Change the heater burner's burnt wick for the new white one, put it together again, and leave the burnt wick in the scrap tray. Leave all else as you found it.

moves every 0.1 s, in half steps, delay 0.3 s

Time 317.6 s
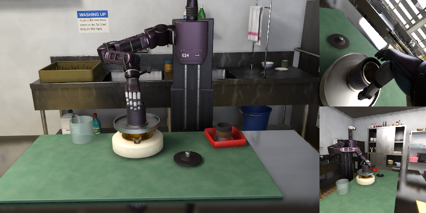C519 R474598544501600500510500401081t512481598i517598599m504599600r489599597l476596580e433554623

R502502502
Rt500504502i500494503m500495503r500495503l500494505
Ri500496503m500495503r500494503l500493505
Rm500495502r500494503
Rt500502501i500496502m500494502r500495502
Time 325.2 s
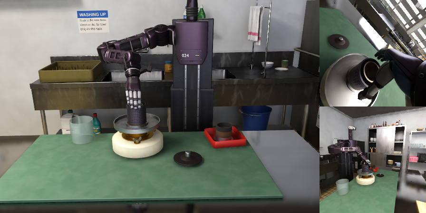C519 R474596544500600500511500401081t513481598i518598599m503599600r489599597l477596580e432553623

R414516531500512500500t500497496l499503496
R410532532500512500500r500501499
R410536532500512502500
R410536532500514502500
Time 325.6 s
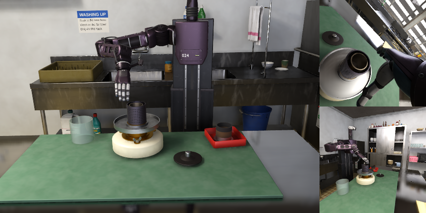C519 R461591549501600501504501400081t512470590i518610590m503610591r489610588l475604572e429548630

R408534532500514500500
R408534532500512500500
R410534532500512500500
R410534532500512502500
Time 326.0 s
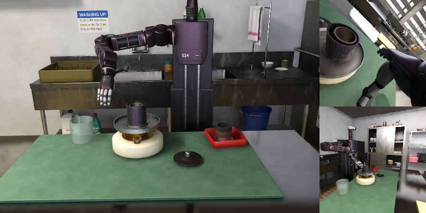C519 R442599555500600501495501400081t513469589i518610590m503611591r489611588l475604571e426546642

R410534532500512502500
R412534531500512502500
R418534528498512500500
R441536520498510500500
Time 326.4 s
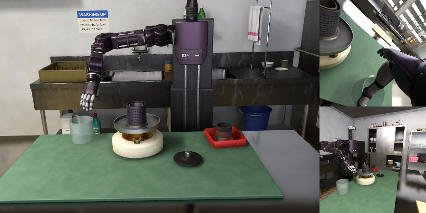C519 R422606562500600501487501401081t513469589i518610590m503611591r489611588l475604571e425544649

R469536510
R491524504500502502500
hold
hold
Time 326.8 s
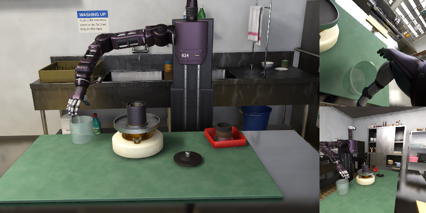C519 R407614567501600500480500402081t513469589i518610590m503611591r489611588l475604571e425544650

hold
R502520500
R502540500
R502548500
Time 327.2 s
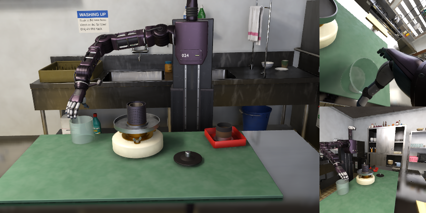C519 R406616567500600500479500402081t513469589i518610590m503611591r489611588l475604571e425546650

R504544499
R504528499
hold
hold
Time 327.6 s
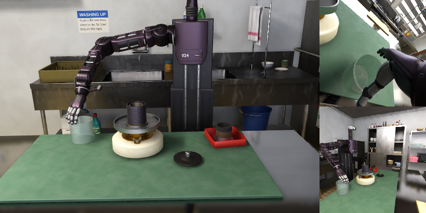C519 R406624567500600500479500402081t513469589i518610590m503611591r489611588l475604571e426549648

R502498502t500502503i500494504m500494504r500495504l502495505
Rt500505505
Ri500495504m500495504r500495504l501495505
Ri500496503m500496504r500495504l500495504
Rt500503502i500497503m500496504r500496504l500495504
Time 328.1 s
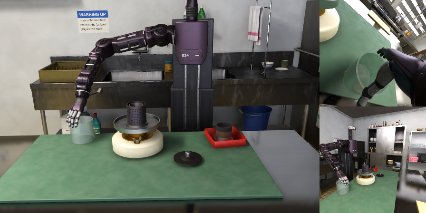C519 R406626567500600500479500402081t512469589i518609591m503610592r489610588l475603573e426550646

Rt500503502i500496503m500495504r500495504l500491507
Rt500504503i500496503m500494504r500495504l500492505
Rt500499499i500495503m500494503r500494504
Ri500501500m500494503r500494504l499500500
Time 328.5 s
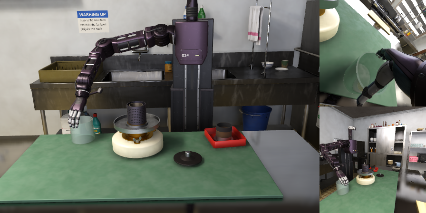C519 R406626567500600500479500402081t513473593i518603595m503603597r489603594l477593582e426550646

Rt499504502i500499500m500499500l500504497
Rt499514508i500496502m500498500r500497501l500505497
Rt500522510i500490504m500496500l500503498
Rt500520507i499489504m500493501r500495501
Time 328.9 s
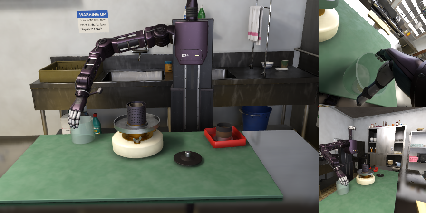C519 R406626567500600500479500402081t514473593i518600598m503598601r489597599l476587586e426550646

Rt500519506i499487505m501490503l500497502
Rt499517505m501490503r500495502
Rt498516505m501490503r501495502l500498501
hold
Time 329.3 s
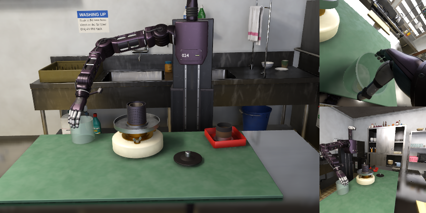C519 R406626567500600500479500402081t514481598i518598598m503598600r489595599l476591583e426550647

hold
R502478500t497515505r501494502l500501499
R502452500
R502424498
R504408501
R504402501
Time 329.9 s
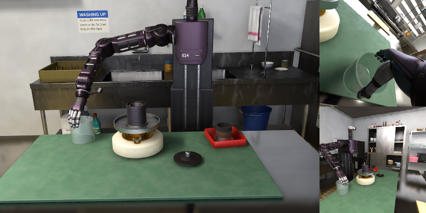C519 R406625567500600500479500402081t514482599i518597599m503598601r489595600l476589585e426550647

R504404499t497515504r501493502
R504404499
R504408499
R508408498
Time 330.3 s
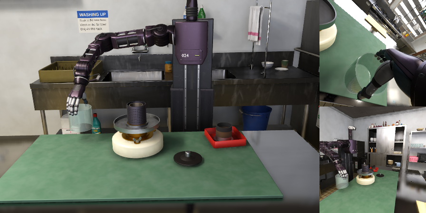C519 R406608567500600500479500402081t513481599i518597599m503598601r489594600l476590584e425543652

R519408494500498500500t497513504m501490502
R544420485500494500500
R569438476500490500500
R588460471500488500500
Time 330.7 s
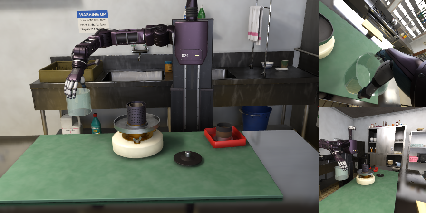C519 R407589567500600500479500402081t513482599i518597599m503598601r489594600l476590584e425538655

R601474466500486500500t497512503r501492502e498508470
R605484465500486500500e501510461
R607486465500486498500e503510453
R605486465500486498500e506512446
